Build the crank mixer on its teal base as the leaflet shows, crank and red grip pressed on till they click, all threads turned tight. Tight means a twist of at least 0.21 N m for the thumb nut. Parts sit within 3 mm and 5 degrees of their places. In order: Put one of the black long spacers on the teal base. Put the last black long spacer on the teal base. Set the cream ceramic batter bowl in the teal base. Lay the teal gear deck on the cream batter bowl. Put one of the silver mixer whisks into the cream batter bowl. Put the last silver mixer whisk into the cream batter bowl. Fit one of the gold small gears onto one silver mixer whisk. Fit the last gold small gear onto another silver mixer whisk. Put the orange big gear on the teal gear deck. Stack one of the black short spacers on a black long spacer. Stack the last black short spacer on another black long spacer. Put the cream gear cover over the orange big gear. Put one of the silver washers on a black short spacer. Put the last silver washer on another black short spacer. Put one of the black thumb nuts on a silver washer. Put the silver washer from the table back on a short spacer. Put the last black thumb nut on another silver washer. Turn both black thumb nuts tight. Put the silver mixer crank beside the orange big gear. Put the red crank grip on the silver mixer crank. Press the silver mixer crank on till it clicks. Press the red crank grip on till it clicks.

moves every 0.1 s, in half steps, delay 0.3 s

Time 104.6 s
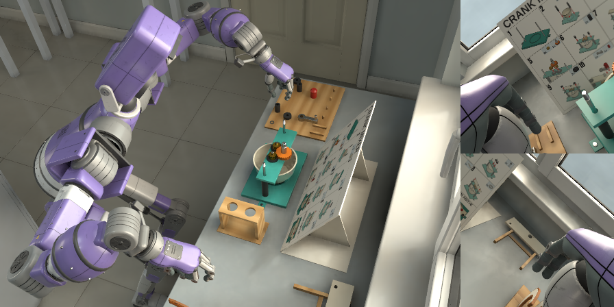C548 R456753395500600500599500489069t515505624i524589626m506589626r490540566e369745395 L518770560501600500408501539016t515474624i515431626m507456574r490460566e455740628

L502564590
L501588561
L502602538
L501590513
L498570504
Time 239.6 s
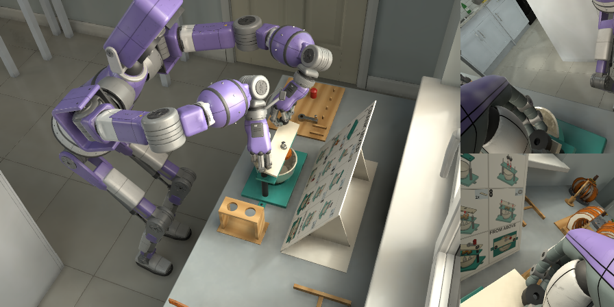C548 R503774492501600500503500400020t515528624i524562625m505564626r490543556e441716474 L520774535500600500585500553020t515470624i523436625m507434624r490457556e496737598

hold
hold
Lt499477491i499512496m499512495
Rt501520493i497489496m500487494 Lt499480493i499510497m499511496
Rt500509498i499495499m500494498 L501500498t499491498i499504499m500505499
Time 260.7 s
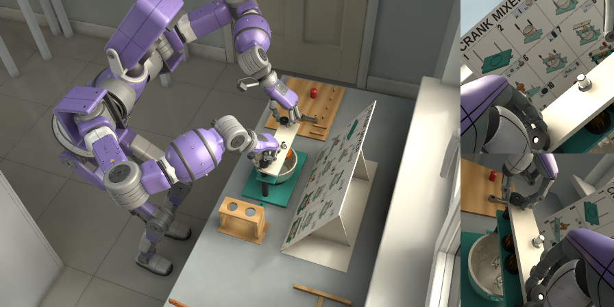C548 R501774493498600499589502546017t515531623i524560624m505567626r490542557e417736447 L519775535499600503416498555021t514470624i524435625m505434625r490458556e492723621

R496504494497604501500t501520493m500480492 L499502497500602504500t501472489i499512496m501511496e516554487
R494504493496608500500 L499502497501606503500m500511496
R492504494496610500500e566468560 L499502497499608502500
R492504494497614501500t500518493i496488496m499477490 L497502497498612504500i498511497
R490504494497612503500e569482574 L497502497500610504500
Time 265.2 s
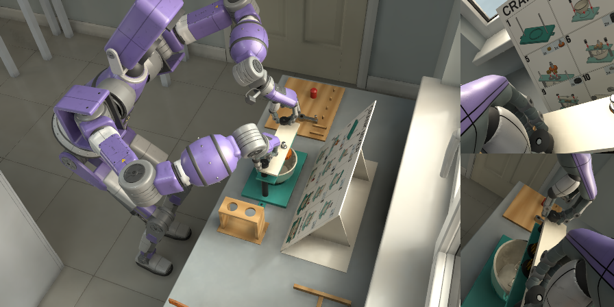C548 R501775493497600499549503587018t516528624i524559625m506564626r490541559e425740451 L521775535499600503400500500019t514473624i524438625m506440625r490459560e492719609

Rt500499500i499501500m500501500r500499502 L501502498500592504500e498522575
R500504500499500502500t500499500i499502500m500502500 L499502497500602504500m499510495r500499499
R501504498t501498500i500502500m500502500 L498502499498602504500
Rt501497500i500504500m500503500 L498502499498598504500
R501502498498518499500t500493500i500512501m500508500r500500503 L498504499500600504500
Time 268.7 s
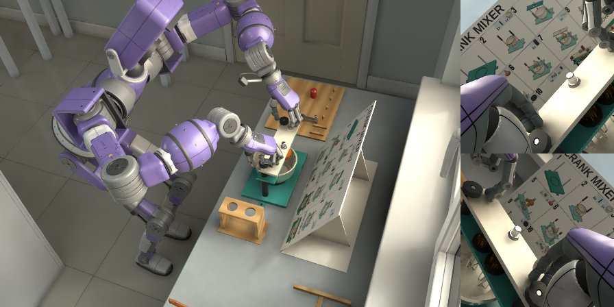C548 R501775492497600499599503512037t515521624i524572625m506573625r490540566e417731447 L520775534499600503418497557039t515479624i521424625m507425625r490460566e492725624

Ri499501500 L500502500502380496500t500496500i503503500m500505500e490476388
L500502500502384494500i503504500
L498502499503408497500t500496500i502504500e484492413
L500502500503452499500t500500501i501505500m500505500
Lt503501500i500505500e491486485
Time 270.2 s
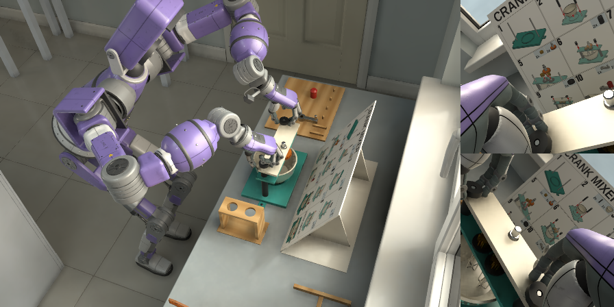C548 R501775493497600499599503512037t515521624i524573625m506573625r490540566e417731447 L520775534499600504402498517023t515475624i523437625m506437625r490460565e491718610

L500502500498604504500
L500504500498600504500r500500497
L499504502500598504500m499511495e512536486
Ri500500501 L499504502500598504500t500474491i498512496r500499497
L499504502500602504500e518530445
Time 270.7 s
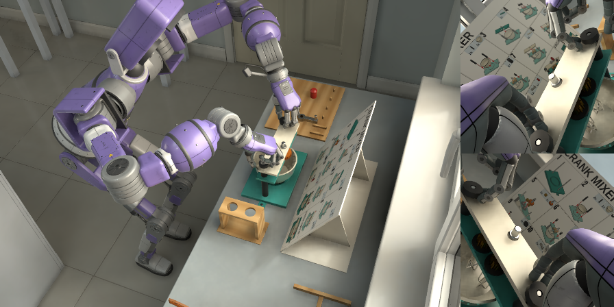C548 R501775493497600499599503512037t515521624i524572625m506573625r490540566e417731447 L520775534500600503458497591021t516474624i524438625m507438625r490460561e491727627

L501504503500612504500
L502504501500614504500r500499498
L502504501500620504500e506512370
L502502501499592502500
Ri500500499 L502502501500548500500
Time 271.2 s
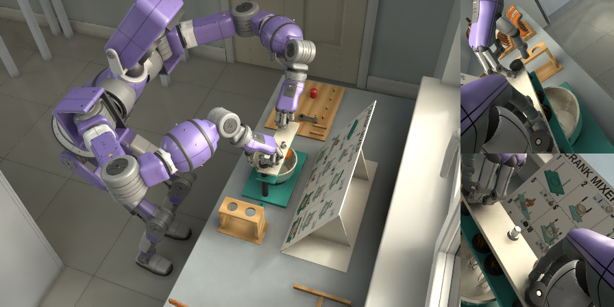C548 R501775492497600499599503512037t515521624i524572626m506573625r490540566e417731447 L520775534499600503547498588020t517473624i524437625m506438625r490459557e495736616

L502502501502514501500t498476492i498514495r500499500
hold
hold
hold
Ri500500501 L502502501501502498500t499487497i499507498m500505498
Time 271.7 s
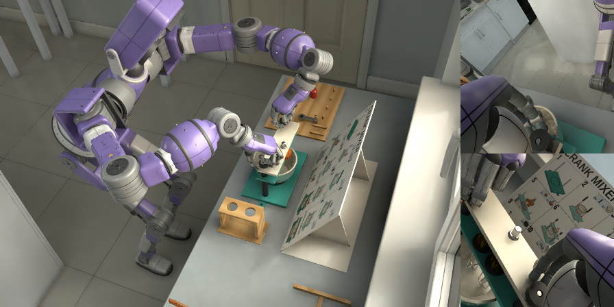C548 R501775493497600499599503512036t515521624i524572625m506573625r490540566e417731447 L520775534499600503585500553020t517473624i524437625m506439625r490457556e496738596

Lt501500500i500500501m500501500
Lt500501500i500499500m500499500
Ri500501500 L502502501500492500500t500501500i500498500m500498500
L502504501501452498500t499501499i500498499m500498500
L502504501502410496500t499502499i500497499m500497500e501492608
L503502503502388496500t499505500i500493500m500490501r500502504
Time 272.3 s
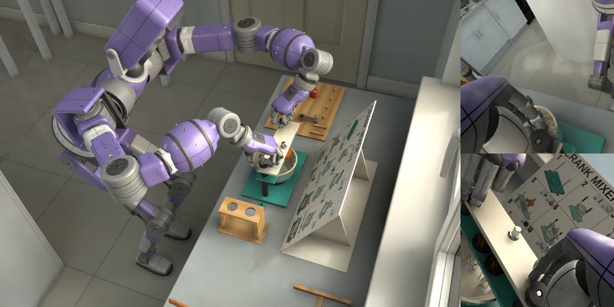C548 R501775493497600499599503512036t515521624i524572626m506573625r490540566e417731447 L520775534499600503585499553023t517475624i524435626m506438625r490457556e496737596

L503502503500386496500i499494500m500489501r500501505
L505502498498390495500t499502501i498495500m501490502r500501505e479470589
L506502496499526502500t499499500m501492502r500501505
Rm501500500 Li496492501r500501505
Rm501499500 Lm501495502r500501504
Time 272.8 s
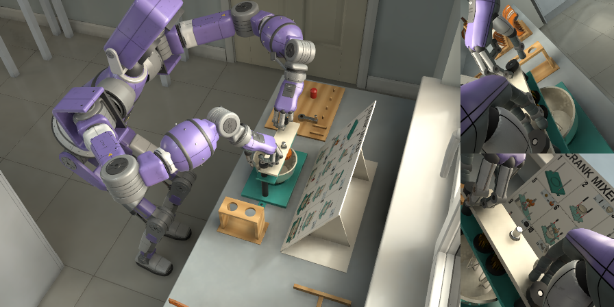C548 R501775493497600499599503512037t515521624i524572625m506573625r490540566e417731447 L519775535499600505529495596034t516480624i527431625m506430624r490458559e495735618

Li496494501
Li495495500m500495503
hold
Li496497500
Lm501496503
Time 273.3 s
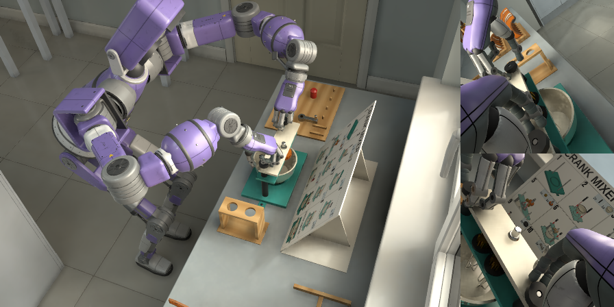C548 R501775493497600499599503512037t515521624i524572625m507573625r490540566e417731447 L519775535498600505540496591037t515479624i525427625m507426624r490460566e496736615

hold
Li496498501
Li499500500m500497502
Li502502500
Li502503499
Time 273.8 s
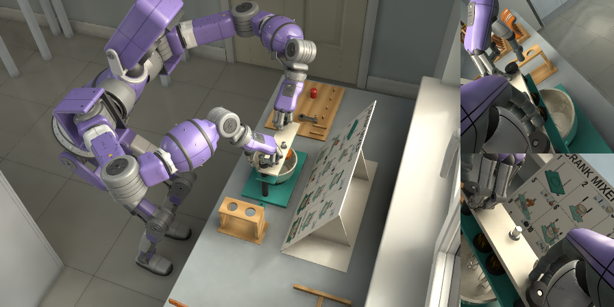C548 R501775493497600499599503512037t515521624i524572625m507573625r490540566e417731447 L519775535499600505540496591038t515479624i521425625m507427626r490460566e496735615

Li502503500
hold
Lm499497501
hold
R502502501
Lm500498501
hold
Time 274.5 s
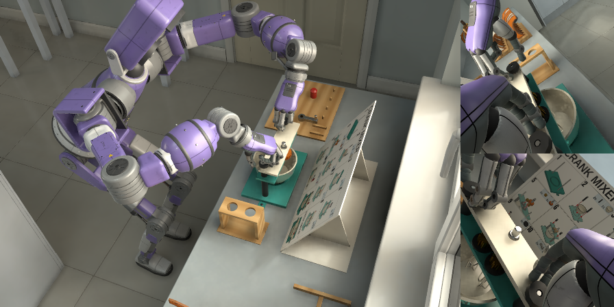C548 R501775493497600499599503512037t515521624i524572625m507573625r490540566e417731447 L520775534499600504540497592036t515479624i523428626m506427626r490460566e496735615

Lm500498501
Lm500498500
R503502497501500498500 L502506501498500499500m500499500
R506500496502500494500 L503506503494500498500i500499500
R506500496 L505504504495470496500
L504504502497426497500
L502504501499402497500e481470563
L499504502498400499500m500501500
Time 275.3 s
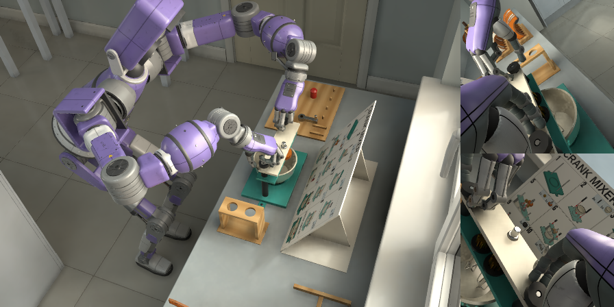C548 R502775492499600500599501512037t515521624i524572625m507573625r490540566e416732447 L520775535499600502540498592036t515479624i524428625m506426625r490460566e495736616

Rt500505500i500495500m500495500 L500504500498422499500t500496500i500504500m500505500e484458524
L500504500500460500500m500506499
Rt500505500i500495500m500495500 Li500504500m500506499
Rt500504500i500494500m500495500 Lt500497500i500505500m500505500
Rt500504500i500495500m500495500 Lt500497500m500504500
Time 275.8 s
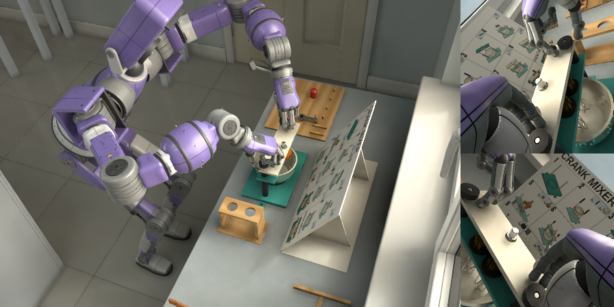C548 R502775492499600500599501512035t515522624i524572625m507572625r490540566e416731447 L520775535500600500469500595035t515478624i524429625m506427626r490460566e491729628

Rt500499500i500494500m500495500 Li500505500m500504500
Rt500505499i499497499m499497499 Lt500501500i500501500m500501500
Rt501518495i498492497m499492496r500500498 Lt501490498i499506498m500505498r500500499
Rt503530489i498487495m499487493r500500497 Lt502478493i498511496m499510495r500500497
Rt503532487i498485494m499485493 Lt503469488i497516494m499515493
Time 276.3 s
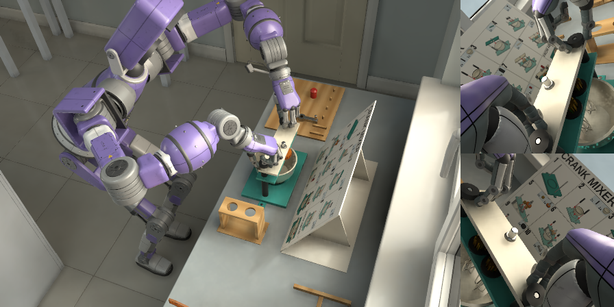C548 R502775492499600500599501512024t515526625i524564626m507565626r490540566e416732447 L520775534500600500463500593025t515474624i524434626m506435625r490460566e491727628

R501500498501508498500t503532487i498485494m499484493r500500497 L500502500500508500500r500500497
R501500498501526498500t503531488i497485495r500500497 L500502500500526500500i498516495r500500497
R501500498500538500500 L502502501502540501500m500513495
R502500501500544500500r500500497 L500502500502544501500r500500497
R503500499500544500500 L500502500500544500500
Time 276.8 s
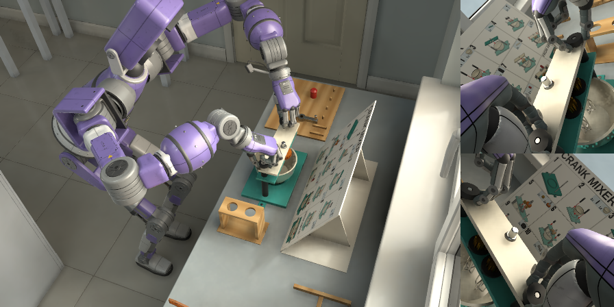C548 R502775492500600500599500510020t515529624i524563625m505564625r490540562e416732447 L520775535500600500465500594020t515471624i523435625m505437624r490460563e491728629

R501500498500544500500e521480517 L500502500500544500500t501472489r500499497
R501500498499544502500r500501498 L500502500500546500500
R500500500497544501500 L500502500502546501500
R500500500498536499500 L500502500502536501500r500499498
R501500498500518500500r500501499 L500502500500520500500
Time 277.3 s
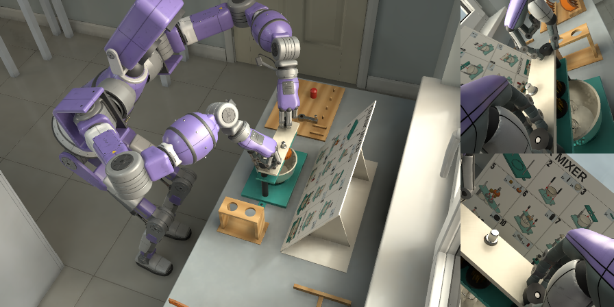C548 R502775492500600501596500473020t515529624i523563625m505564625r490540558e420729450 L520775535500600500500500600020t516471623i525435625m505437625r490459559e493733626

Le502492496
R500500500500500500500
Rt502531487r499501499
hold
L500502500503506499500
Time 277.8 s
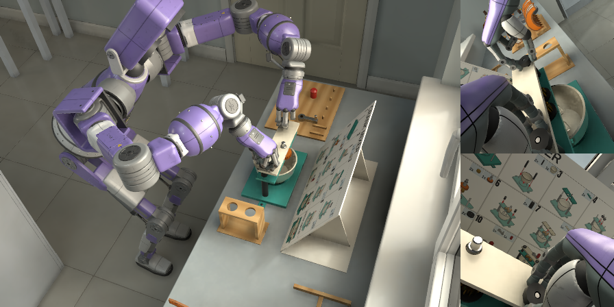C548 R502775492500600500587500451020t515528624i523563625m505564625r490542556e424726453 L520775535500600500526500597020t516471624i525435625m505437625r490458556e495736621

L500502500503522499500
L500502500502536501500
R501500498 L500502500500542500500
L499502502500542500500
L499502502502542501500
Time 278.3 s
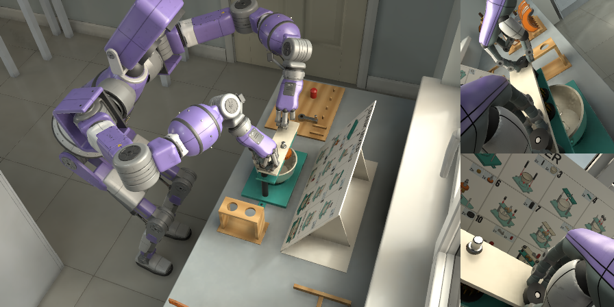C548 R502775492500600500587500451020t515529624i523563625m505564625r489543555e424726453 L520775535500600501531499595020t516471624i525435625m505437625r490458556e495735619

L500502500502536501500
hold
L499502502501506498500
hold
hold
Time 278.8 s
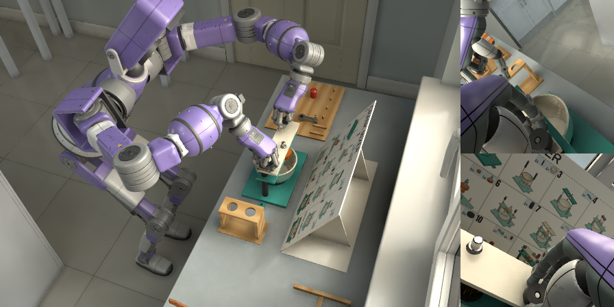C548 R502775492500600500587500451020t515529624i523563625m505564625r489543555e424726453 L520775534500600500563500578020t515471623i525435625m505437625r490458556e496738609

L500500500500500500500
hold
Lt501472489i497516495r499499500
hold
L500500500500500500500
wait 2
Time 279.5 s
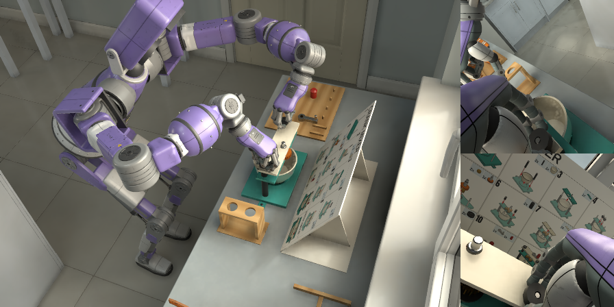C548 R502775492500600500587500451020t515529624i523563625m505564625r489543555e424726453 L520775535500600500565500576020t515471623i525435625m505437625r490458556e496738608

Rt501531488i498484494
R501500498500506500500 Lt501478493i497512496m500510496
R500500500500538500500t501529489i498485495m501486494 L500502500t500492498i499504499m500504499
R500500500500572500500t501528489i498486495 L500502500503502499500t500501500i500499500m500499500
R500500500499590502500t502527490e561482557 L501502503503500499500t500501500i501499500
R500500500499594502500i497487495m500486494 Lt500501500i500498500m500498500
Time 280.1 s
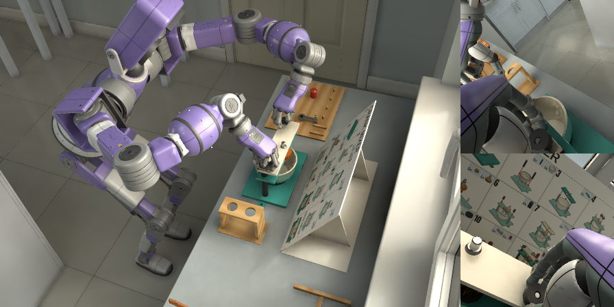C548 R502775492500600500585500447020t514529624i524563625m505564625r489543555e424726453 L520775535500600500565500576020t515471624i524435625m505436625r489457556e496738609

R500500500499596502500t503519494i497491497m499489496e556466575 Lt500502500i500498500m500498500
R500500500498588499500t502515496i498493498m499492497e542460571 L500504500500494500500t500505500i500495500m500494500r500501502
R497500501498558499500t501505499i500497499m500497499 L500502500500462500500t500505500i500493500m501493500r500501505
R497500501500522500500t500500499i501500500m501500500 L500502500501428498500i499492500m501493500r501503507
Rt500499500i500501500m500501500 L500502500501410498500m501494500r501502507e486482583
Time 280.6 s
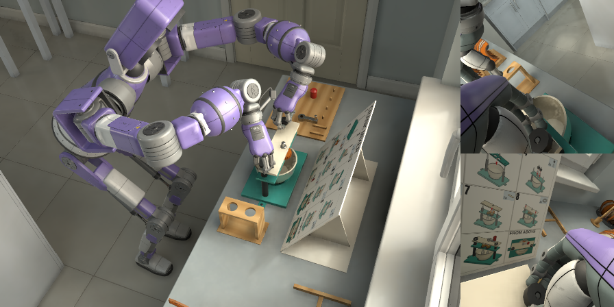C548 R503775492500600501520501402021t512528624i524562625m507565625r489543555e438722467 L520775535500600501565499576026t515474624i524433625m505433625r489457556e496738608

R500500500500490500500t500499500i500502500m500501500 L500504500498408499500i499495500m501497500
R500502500500450500500t500498500i500502500m500502500e474492470 L500504500498404499500i499497501m501499501r500500503
R500502500502410501500t500495500i500506500m500505500r500499502 L498502499498404499500m500502500
R500502500502388501500t501493500i499507500m500507500r500499505e431498426 L498502499500406500500
R501500498501384498500t502496501m499507500r501498507 L500504500500414500500i500499501m499502500e488456504
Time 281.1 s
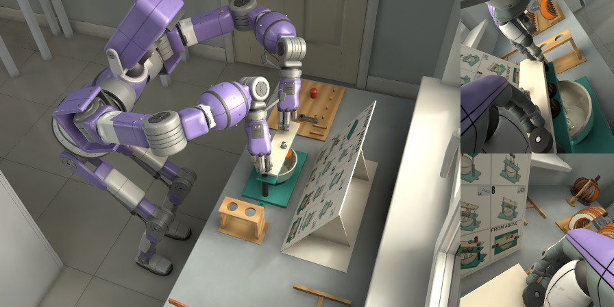C548 R503775492500600500508500400025t512526624i525565625m507567626r489543555e441719473 L520775535500600501503499600038t515478624i523426625m507425625r490460564e494735623

R500500500501382498500i499503500m499505500r501498507 L503502499498442499500i501500500
R500500500502384501500 Lm500501500
R502500501502388501500t501501500m500498500r500500503e439534449 Li500501500
R502500501503394499500r500500502 Li500501500
R500500500501396498500
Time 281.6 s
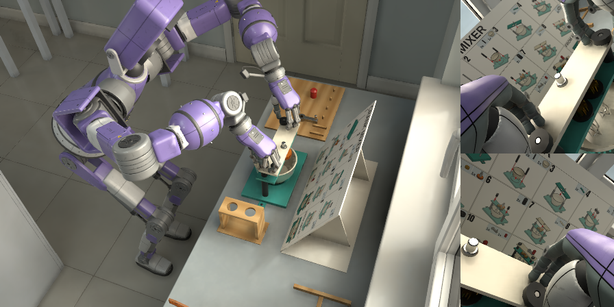C548 R502775492499600500588501453038t514520625i524572625m506575625r490540563e425720456 L520775535500600500440500580037t515478624i524425626m506427625r490460566e490725628

R501502498503400499500m500499500 Li500501500
R503502499503400499500m500499500 Li500502500
R503500499501398498500e534568505 Le501500498
R500502500500394500500i499500500
R501504498500390500500
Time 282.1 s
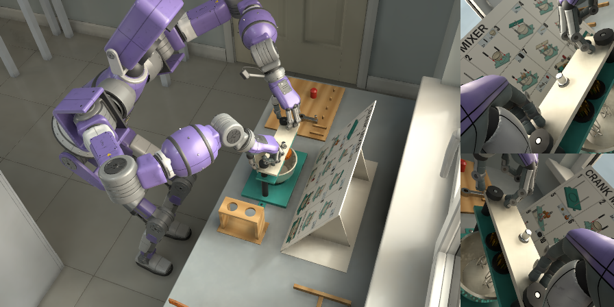C548 R502775492499600500590501543036t515521625i524572625m506573625r490540566e415730447 L520775535500600500440500580037t515478624i524426626m506428625r490460566e490725628

R500502500500384500500t500504500i500496500m500496500 L499502502
R500502500500384500500t500506500i500495500m500495500
R499500502500398500500m500495500
R501500503498438499500t500505500i500495500m500495500
Rt500501500i500495500m500495500 L500502500
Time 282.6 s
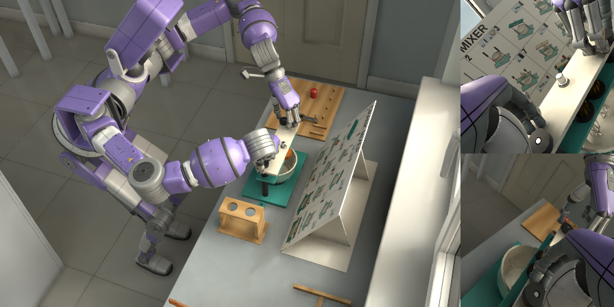C548 R502775492500600501515499599032t515523625i523571625m506570625r490540566e430742454 L520775535500600500440500580036t515478624i524427626m506428625r490460566e490725628

R501502498497496501500i500495500m500495500
R501502498497514501500i500495500m500499500e492492488
R503502499497556501500t500509498i500497499m500497499
R502502496497596501500t501520495i499494498m500493497r500500498
R500502496498612499500t502529490i498489496m500488495r500500497e408498423
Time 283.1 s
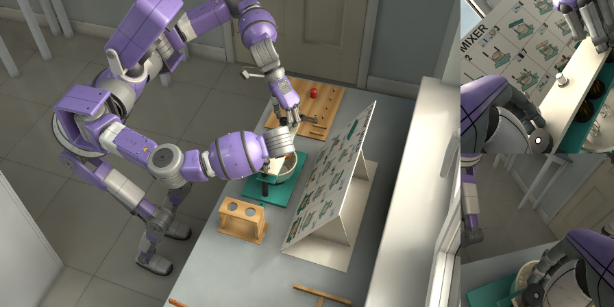C548 R502775492500600501478499597024t516525625i523564626m506564626r490540566e441742465 L520775535500600500440500580036t515478624i524427626m506428625r490460566e490725628

R501502498499616497500t504528490i497487495m499486494
R505502498499616497500t507528490i496487495m499483493r500500497
R503502499500490500500t509527490m499484494r500500497
Rt510526490i496493497m500482493
R503502499t504525491i497489497r500500497
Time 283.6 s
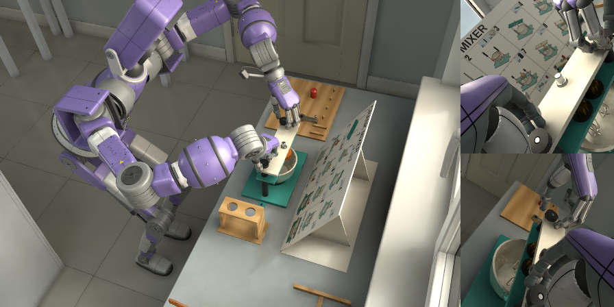C548 R501775493499600500559501581019t510529624i526560625m506566625r490540563e424741450 L520775535500600500440500580036t515478624i524427626m506428625r490460566e490725628

Rt500526490m501486494
Ri498488496r500501497 Li500498500
Rt498523492i498489497m500487495 Li500498500
Rt499517495i499493498m500490497
Rt500505499i499498499m500497499r500499501
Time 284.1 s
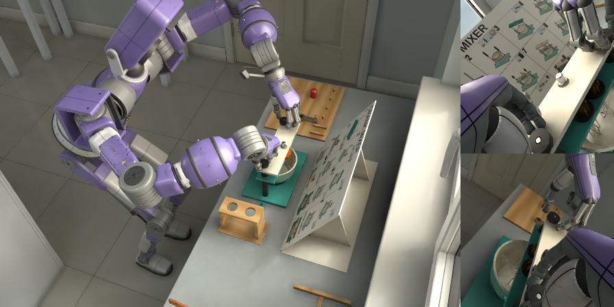C548 R502775492499600500547501588018t519529624i524562625m505564625r490540559e425741451 L520775535500600500440500580035t515478624i524428625m506428625r490460566e490725628

R500502500t500499500i500501500m501500500 Li500498500
Rt500499500i500501500m500501500
Rt500499500i500502500m500502500
Rt500498500i500503500m500503500
Rt499495499i500508500m500507499r500500502
Rt498494500i500510501m501509500r500500505 Li500498501
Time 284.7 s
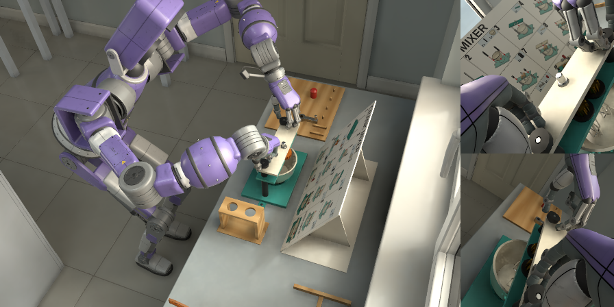C548 R502775492499600500547501588022t519527625i524563625m505565625r490540558e425741451 L520775535500600500440500580036t515478624i523427625m506428625r490460566e490725628

Rt497496500i500510500m501508500r500500505
Ri500508500m501502500r500500505 L500500500
R505500498i500506500m500499500 L500498500
R505498498501504498500t499500500m500498500r500500502 L501496498i501499500
R504498500501520498500
R501498498501534498500t499504500i500499500m500497500 Lt500498500i500505499m500503500
